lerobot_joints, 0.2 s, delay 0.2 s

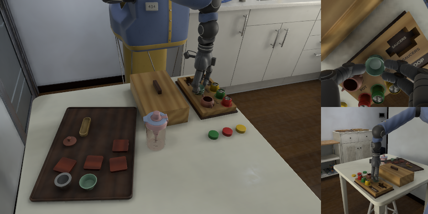R joints 115 18 -113 118 -67 12 53, 633 18 57, 3 0 -100, -69 72 -2, 37, tips 0 -31 159, 15 30 161, -15 28 159. Torso joints 502. Camera 1389 -462 636, -73 29 -62, 34 94 3
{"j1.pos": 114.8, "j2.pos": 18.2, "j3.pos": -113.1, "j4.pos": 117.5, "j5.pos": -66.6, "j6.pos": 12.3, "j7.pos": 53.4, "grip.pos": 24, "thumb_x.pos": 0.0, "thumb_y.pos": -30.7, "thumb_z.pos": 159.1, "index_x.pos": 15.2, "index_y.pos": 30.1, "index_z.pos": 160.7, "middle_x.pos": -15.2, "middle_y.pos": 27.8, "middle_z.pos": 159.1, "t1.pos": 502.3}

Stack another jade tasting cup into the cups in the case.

{"j1.pos": 114.8, "j2.pos": 18.2, "j3.pos": -113.1, "j4.pos": 117.5, "j5.pos": -66.6, "j6.pos": 12.3, "j7.pos": 53.4, "grip.pos": 29, "thumb_x.pos": 0.0, "thumb_y.pos": -35.0, "thumb_z.pos": 159.2, "index_x.pos": 15.2, "index_y.pos": 34.0, "index_z.pos": 160.8, "middle_x.pos": -15.2, "middle_y.pos": 31.8, "middle_z.pos": 159.1, "t1.pos": 502.2}
